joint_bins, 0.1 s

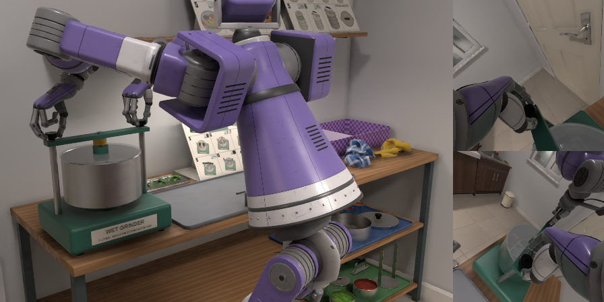R joints 115 37 -93 96 116 -59 -38, 471 -23 313, 0 -1 -100, -2 100 -1, 24, tips 14 28 124, 24 68 125, 6 65 124, -10 40 63. L joints 132 36 -118 97 78 -99 130, 528 240 312, -1 0 -100, -27 -96 0, 25, tips 16 -27 124, 23 -67 125, 6 -67 124, -10 -41 63. Torso joints 479. Base. Camera -653 978 610, 60 -76 -26, -78 -62 0

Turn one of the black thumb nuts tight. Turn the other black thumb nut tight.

147 129 104 142 109 149 176 21 128 128 128 128 127 128 128 128 128 128 128 127 131 137 127 139 118 142 106 27 128 125 127 128 130 127 128 130 127 128 128 127 128 128 128 128
